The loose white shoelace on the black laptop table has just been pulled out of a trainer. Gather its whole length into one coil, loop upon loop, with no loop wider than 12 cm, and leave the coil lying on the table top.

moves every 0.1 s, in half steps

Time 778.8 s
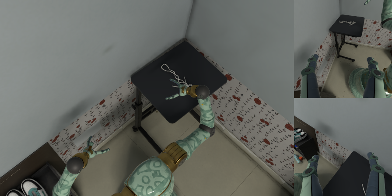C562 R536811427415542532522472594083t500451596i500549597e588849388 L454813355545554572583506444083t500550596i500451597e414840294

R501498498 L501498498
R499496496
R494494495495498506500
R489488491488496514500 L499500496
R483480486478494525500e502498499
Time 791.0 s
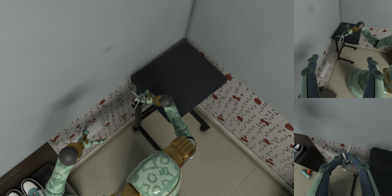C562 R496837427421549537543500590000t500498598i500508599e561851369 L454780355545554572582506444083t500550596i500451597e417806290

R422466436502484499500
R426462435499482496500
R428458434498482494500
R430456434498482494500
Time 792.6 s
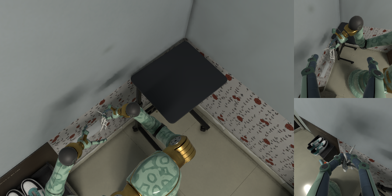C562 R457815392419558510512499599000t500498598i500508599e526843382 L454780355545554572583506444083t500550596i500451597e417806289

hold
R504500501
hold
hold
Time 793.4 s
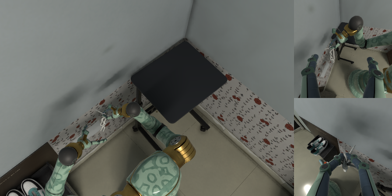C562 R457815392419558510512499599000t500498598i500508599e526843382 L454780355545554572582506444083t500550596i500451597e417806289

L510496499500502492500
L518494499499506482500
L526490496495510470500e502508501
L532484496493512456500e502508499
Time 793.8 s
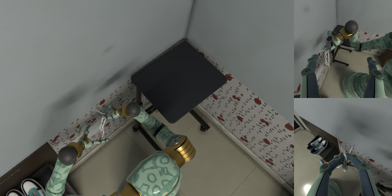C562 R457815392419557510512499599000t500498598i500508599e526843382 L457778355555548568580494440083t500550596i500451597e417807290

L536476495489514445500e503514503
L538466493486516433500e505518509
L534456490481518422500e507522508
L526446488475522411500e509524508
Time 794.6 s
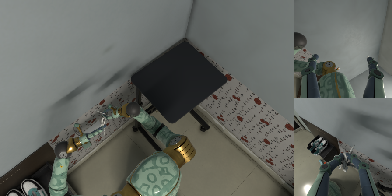C562 R457815392419557510512499599000t500498598i500508599e526843382 L462755352585466541489413452083t500550596i500451597e420816292

L416448528441540374500e515534508
L394470543435544369500e517534507
L380500559431550364500e519536507
L375536571429554363500e520536504
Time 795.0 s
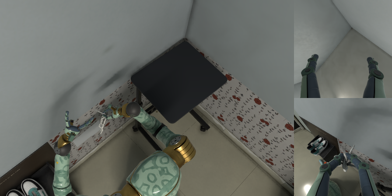C562 R457815392419557510512499599000t500498598i500508599e526843382 L439748361540423549409458508083t500550596i500451597e424823293

L385576581428558361500e522536504
L403612586430560360500
L431640584432562360500
L464658574433562362500e523532501
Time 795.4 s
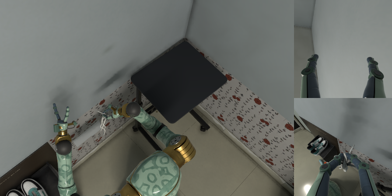C562 R457815392419557510512499599000t500498598i500508599e526843382 L417772381494444582438567541083t500550596i500451597e428831293

L497664557435560367500e523532501
L517660537436554377500e517522495
L525646513437548390500e509512489
L533626492441546401500e504506486
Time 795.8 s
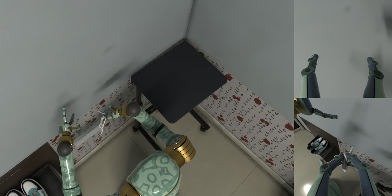C562 R457815392419557510512499599000t500498598i500508599e526843382 L418807390503496600533594503083t500550596i500451597e432836292

L543604476445546410500
L548580465452544418500
L548558458459540427500
L547540454465536433500
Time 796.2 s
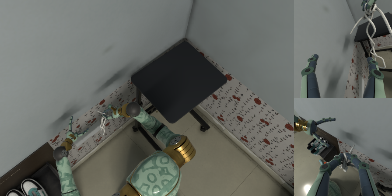C562 R457815392419557510512499599000t500498598i500508599e526843382 L428827383541518590574551456083t500550596i500451597e433837288

L541524456470534442500
L533514458477530453500
L524506463482526462500
L518500469486520469500
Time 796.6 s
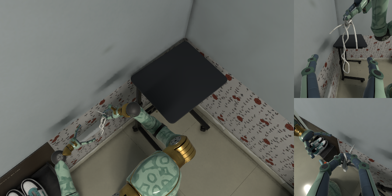C562 R457815392419557510512499599000t500498598i500508599e526843382 L436831374566514574573512433083t500550596i500451597e434838286

L514498477491514478500
L510498484496510487500
hold
L504500499499502498500
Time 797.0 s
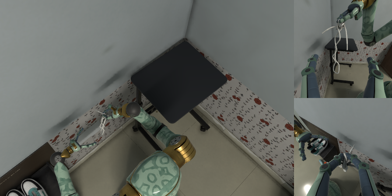C562 R457815392419557510512499599000t500498598i500508599e526843382 L437831370573509568568500427083t500550596i500451597e434838285

hold
L502498499
hold
hold
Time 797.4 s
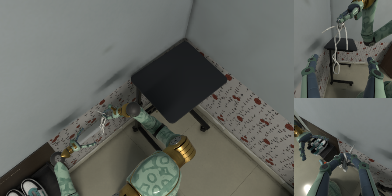C562 R457815392419557510512499599000t500498598i500508599e526843382 L438831370573509568568500427083t500550596i500451597e434838285

hold
L503496497
hold
L504498499
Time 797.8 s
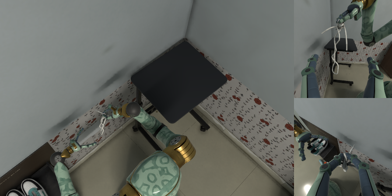C562 R457815392419557510512499599000t500498598i500508599e526843382 L438831370573509568568500427083t500550596i500451597e434838285

hold
hold
hold
E503499
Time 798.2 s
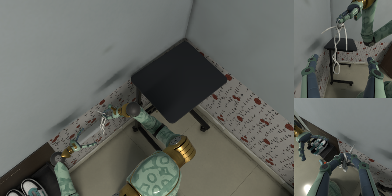C562 R457815392419557510512499599000t500498598i500508599e526843382 L438831370573509568568500427083t500550596i500451597e434838285

E519493
E547483
E581471
E611460
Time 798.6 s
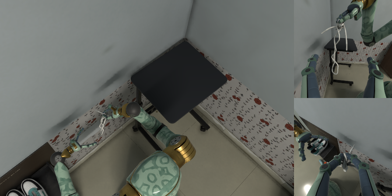C562 R457815392419557510512499599000t500498598i500508599e526843382 L438831370573509568568500427083t500550596i500451597e434838285

E632452
E639450
E632452
E611460
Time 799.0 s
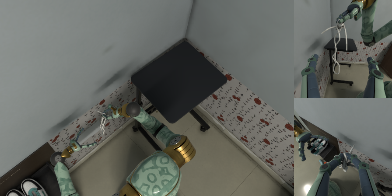C562 R457815392419557510512499599000t500498598i500508599e526843382 L438831370573509568568500427083t500550596i500451597e434838285

E579471
hold
hold
hold
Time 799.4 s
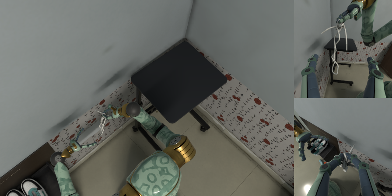C562 R457815392419557510512499599000t500498598i500508599e526843382 L438831370573509568568500427083t500550596i500451597e434838285

hold
hold
hold
hold
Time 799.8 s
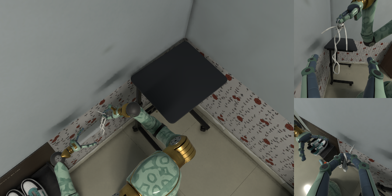C562 R457815392419557510512499599000t500498598i500508599e526843382 L438831370573509568568500427083t500550596i500451597e434838285

hold
L517496507t500494500i500510500
L532492518t500488500i500512500
L547490528t500488500i500511500
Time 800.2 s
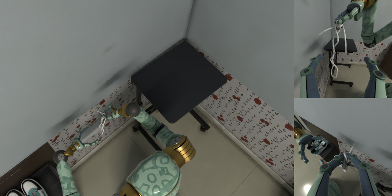C562 R457815392419557510512499599000t500498598i500508599e526843382 L442830373573509568568500427070t500541597i500460597e435839286

L555490535t500490499i500510499
L547494534t500493500i500511500e504502525
L537498527t500495500i500511500
L528500519t500495500i500512500
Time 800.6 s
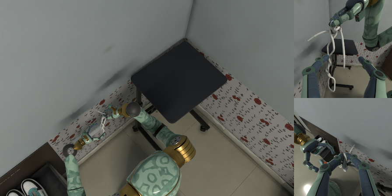C562 R457815392419557510512499599000t500498598i500508599e526843382 L451829380573509568568500427050t500533597i500472597e436840291

L521500516t500495500i500510500
L512500508t500493500i500505500
Lt500492500i500504500
L501498498t500492500
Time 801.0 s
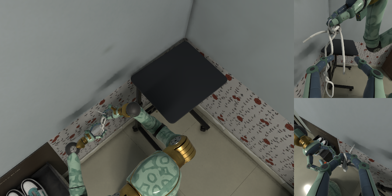C562 R457815392419557510512499599000t500498598i500508599e526843382 L453829381573509568568500427035t500524597i500479597e437841293

Lt500496499i500508498
Lt500484495i500525489
Lt500492498i500512497
Lt500500501i500494502
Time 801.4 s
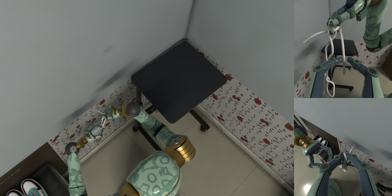C562 R457815392419557510512499599000t500498598i500508599e526843382 L453829382573509568568500427006t500513594i500495592e437841293

Lt500500502i500496505
Lt500499502
Li500503501
Lt500496500i500504500
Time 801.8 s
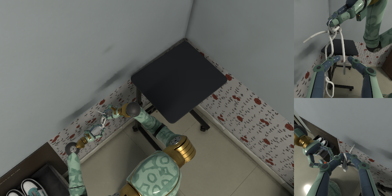C562 R457815392419557510512499599000t500498598i500508599e526843382 L453829381573509568568500427012t500513596i500491597e437841293

Lt500495500i500505500
Lt500495500
Lt500496500i500505500
Lt500495500i500505500
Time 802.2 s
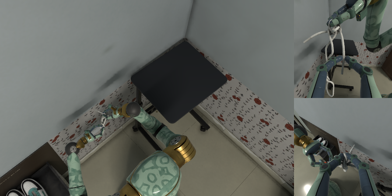C562 R457815392419557510512499599000t500498598i500508599e526843382 L453829381573509568568500427002t500508596i500495597e437841293

Lt500495500i500505500
Lt500495500i500506500
Lt500493499i500507499
Lt500492499
Li500506498
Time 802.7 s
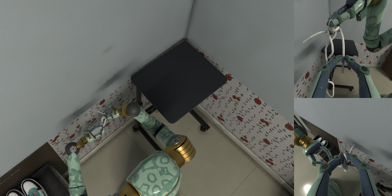C562 R457815392419557510512499599000t500498598i500508599e526843382 L453829381573509568568500427000t500507599i500495599e437841293

L503502497t500491496i500513494
L501510490t500486493i500520490
L496518483t500483490i500525485
L494524479i500524486
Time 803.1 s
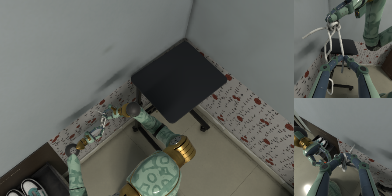C562 R457815392419557510512499599000t500498598i500508599e526843382 L453832380573509568568500427000t500506599i500496599e437841291

L494530476
L494532476
L494530476
L496524478
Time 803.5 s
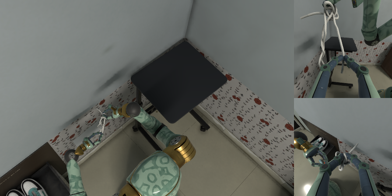C562 R457815392419557510512499599000t500498598i500508599e526843382 L451838375573509568568500427000t500506598i500496599e439843286

L496518483
L499510492
Lt500486492
hold
